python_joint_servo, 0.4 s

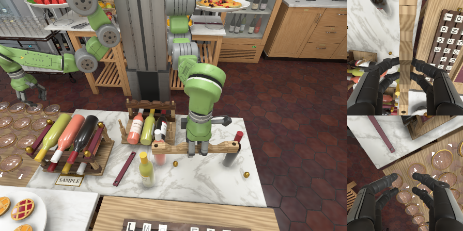R joints 60 -23 62 76 114 155 79, 264 -509 207, 0 0 -100, 91 -42 0, 31, tips 18 -23 146, 18 24 146, -18 23 147, -18 -23 146. L joints 10 9 79 26 118 150 -65, 565 281 323, 0 0 -100, 99 11 0, 17, tips 18 17 145, 18 -16 145, -18 -17 145, -18 16 145. Torso joints 837. Base. Camera 886 233 809, -69 -5 -73, -7 100 0
right.servo_j([1.042, -0.394, 1.079, 1.329, 1.994, 2.702, 1.383])
right.gripper.move(0.031)
right.move_thumb(0.018, -0.023, 0.146)
right.move_index(0.018, 0.024, 0.146)
right.move_middle(-0.018, 0.023, 0.147)
right.move_ring(-0.018, -0.023, 0.146)
left.servo_j([0.169, 0.150, 1.374, 0.462, 2.065, 2.613, -1.139])
left.gripper.move(0.017)
left.move_thumb(0.018, 0.017, 0.145)
left.move_index(0.018, -0.016, 0.145)
left.move_middle(-0.018, -0.017, 0.145)
left.move_ring(-0.018, 0.016, 0.145)
torso.move(0.837)
base.move(0.000, 0.000, 0.000)

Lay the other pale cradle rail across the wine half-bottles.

right.servo_j([1.042, -0.381, 1.044, 1.349, 1.999, 2.696, 1.388])
left.servo_j([-0.031, 0.239, 1.374, 0.384, 2.036, 2.653, -0.990])
left.gripper.move(0.002)
left.move_thumb(0.018, -0.012, 0.129)
left.move_index(0.018, 0.025, 0.119)
left.move_middle(-0.018, 0.025, 0.119)
left.move_ring(-0.018, -0.025, 0.118)
torso.move(0.842)
